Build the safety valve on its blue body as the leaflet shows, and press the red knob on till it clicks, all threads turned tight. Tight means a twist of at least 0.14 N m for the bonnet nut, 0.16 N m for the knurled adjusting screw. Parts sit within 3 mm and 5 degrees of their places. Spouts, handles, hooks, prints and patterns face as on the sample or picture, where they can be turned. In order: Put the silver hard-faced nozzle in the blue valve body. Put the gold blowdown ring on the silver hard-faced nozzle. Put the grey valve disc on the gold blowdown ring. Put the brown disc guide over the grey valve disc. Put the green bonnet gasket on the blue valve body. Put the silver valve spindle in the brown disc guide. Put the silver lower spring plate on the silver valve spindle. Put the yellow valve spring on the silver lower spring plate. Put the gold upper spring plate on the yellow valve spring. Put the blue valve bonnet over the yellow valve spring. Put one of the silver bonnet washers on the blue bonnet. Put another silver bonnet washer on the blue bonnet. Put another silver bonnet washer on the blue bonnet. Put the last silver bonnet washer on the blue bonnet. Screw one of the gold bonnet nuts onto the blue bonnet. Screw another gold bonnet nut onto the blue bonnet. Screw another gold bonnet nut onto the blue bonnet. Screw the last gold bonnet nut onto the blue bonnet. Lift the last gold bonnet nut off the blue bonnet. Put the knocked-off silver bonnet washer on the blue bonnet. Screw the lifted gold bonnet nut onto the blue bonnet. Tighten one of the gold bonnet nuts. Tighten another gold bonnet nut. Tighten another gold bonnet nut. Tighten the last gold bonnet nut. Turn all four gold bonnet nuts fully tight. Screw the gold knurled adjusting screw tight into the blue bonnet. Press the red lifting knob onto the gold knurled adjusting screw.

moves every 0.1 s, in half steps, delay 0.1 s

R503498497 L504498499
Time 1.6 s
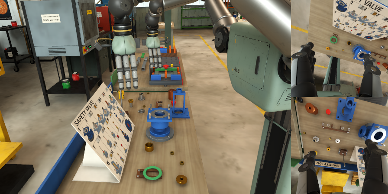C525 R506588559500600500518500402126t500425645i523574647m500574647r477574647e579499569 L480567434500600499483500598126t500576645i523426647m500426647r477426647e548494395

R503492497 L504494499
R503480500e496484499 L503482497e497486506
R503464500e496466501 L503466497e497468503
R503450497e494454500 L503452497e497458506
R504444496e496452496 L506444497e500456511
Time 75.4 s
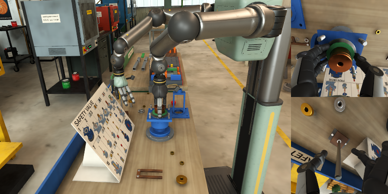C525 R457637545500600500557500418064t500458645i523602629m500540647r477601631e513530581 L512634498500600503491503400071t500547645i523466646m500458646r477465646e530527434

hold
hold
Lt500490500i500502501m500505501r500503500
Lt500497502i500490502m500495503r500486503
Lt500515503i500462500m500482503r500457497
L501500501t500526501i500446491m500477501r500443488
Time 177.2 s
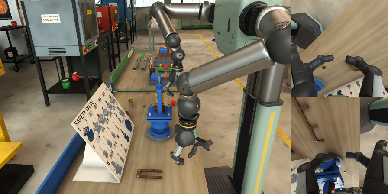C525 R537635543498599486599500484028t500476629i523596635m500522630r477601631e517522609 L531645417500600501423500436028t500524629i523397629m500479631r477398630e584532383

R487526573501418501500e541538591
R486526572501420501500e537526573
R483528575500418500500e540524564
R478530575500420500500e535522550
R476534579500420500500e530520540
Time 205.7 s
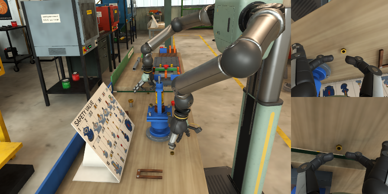C525 R496661634497599514402500480027t500477629i523602629m500521631r477601631e552549652 L526658457489599508448501415027t500523629i523404635m500478630r477397629e562545395

L496508499
hold
L503498500499500501500
L503498500
hold
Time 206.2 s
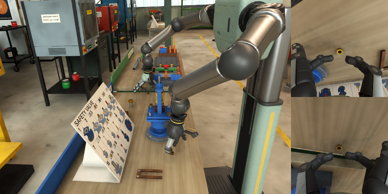C525 R496661634497599514402500480027t500477629i523602629m500521631r477601631e552549652 L523661456488599508448500414027t500523629i523404635m500478630r477397629e561546396

L500506500
L501520501
L503530500
L503530500
L503520500
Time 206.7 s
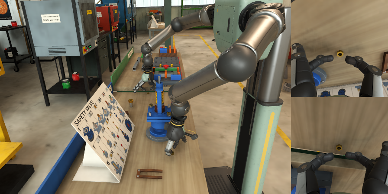C525 R496661634497599514402500480027t500477629i523602629m500521631r477601631e552549652 L523665456488599507448500414027t500523629i523404635m500478630r477397629e561549397

Li500495496
Li500496496
L503502500i500496496
Li500496496
Lt500497500i500497497m500503500
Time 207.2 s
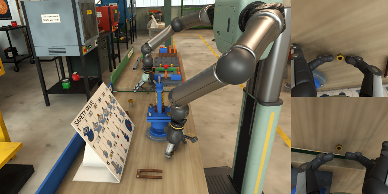C525 R496661634497599514402500480027t500477629i523602629m500521631r477601631e552549652 L523668457488599508448501414027t500523629i523400632m500478630r477397629e560550398

Lt500495500m500504500
L503498500m500504500
Lm500504500
Lt500497500m500504500
Lm500504500
Lt500497500m500504500
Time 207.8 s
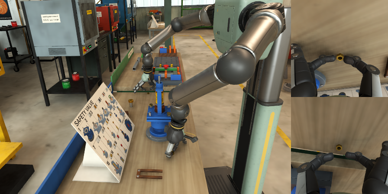C525 R496661634497599514402500480027t500477629i523602629m500521631r477601631e552549652 L523668457488599508448501414017t500518629i523400632m500483630r477397629e560550398

Lt500497500m500504500
Lt500501500m500501500
L501500499t500499498i500498499m500503498r500501501
Lt500498498i500501501m500504497r500504503
Lt500497498i500502502m500505498r500505504
Lt500497499i500504503r500505504
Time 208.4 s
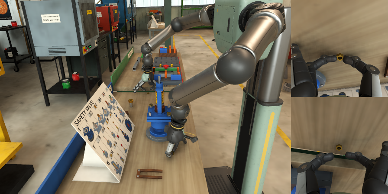C525 R496661634497599514402500480027t500477629i523602629m500521631r477601631e552549652 L523668457488599508448500414013t500517628i523399631m500487630r477399630e560550398

Li500504504r500506505
L501498499r500506505
L501496499t500497499i500503502
L501490499r500501501
L501482499t500496499i500505503m500505498
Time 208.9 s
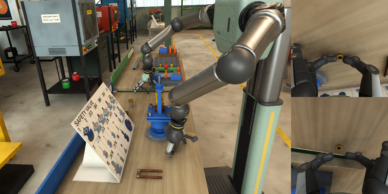C525 R496661634497599514402500480027t500477629i523602629m500521631r477601631e552549652 L523667457488599508448501414011t500516628i523403634m500487630r477407637e561550398

L507468502t500496498i500506505m500506497
L517452509t500495498i500507504m500507497e503476492
L534432523i500507504m500508496r500502501e502466490
L556418543
L563412565500486500500t500494497i500507504m500509495r500503502
